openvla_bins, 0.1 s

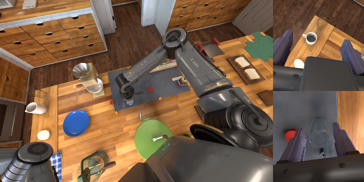R -54 73 722, 0 36 93, 29 89 -34, 52. L -698 47 262, -45 -25 86, 77 -59 23, 94. Base. Head -39 69. Camera 1683, 0 -36 -93

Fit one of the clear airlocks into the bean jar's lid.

128 128 127 128 128 128 82 128 128 128 128 128 128 255 128 128 128 128 128
